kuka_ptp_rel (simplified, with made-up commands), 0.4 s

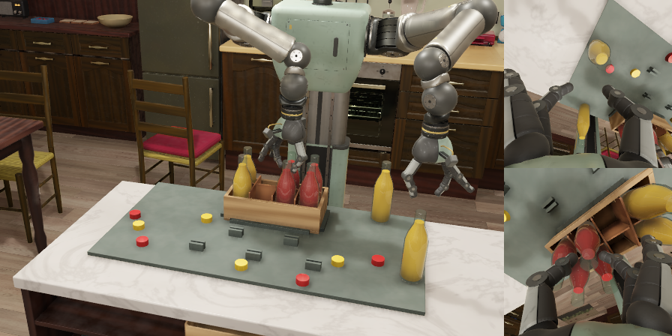R joints 112 9 -116 108 -65 15 -52, 451 -20 198, -1 -4 -100, -52 -85 4, 32, tips 0 -25 144, 23 83 143, 0 25 146, -23 83 142. L joints 117 38 -132 80 -71 25 -120, 605 352 240, -2 2 -100, 38 -93 -2, 45, tips 0 32 145, 23 -100 131, 0 -31 147, -23 -100 131. Torso joints 853. Base. Camera 1870 228 824, -89 -22 -41, -25 97 1

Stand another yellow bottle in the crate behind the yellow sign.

R: PTP_REL {A1 5.33, A2 5.36, A3 2.44, A4 3.75, A5 -3.01, A6 4.53, A7 -1.66}
R: GRIP(45.0)
R: SET_thumb({thumb_x 0.0, thumb_y 0.0, thumb_z 0.2})
R: SET_index({index_x 0.0, index_y 11.9, index_z -8.8})
R: SET_middle({middle_x 0.0, middle_y 0.5, middle_z 0.0})
R: SET_ring({ring_x 0.0, ring_y 12.5, ring_z -8.5})
L: PTP_REL {A1 -4.67, A2 -5.71, A3 -0.14, A4 -10.26, A5 0.61, A6 2.35, A7 1.87}
L: GRIP(44.6)
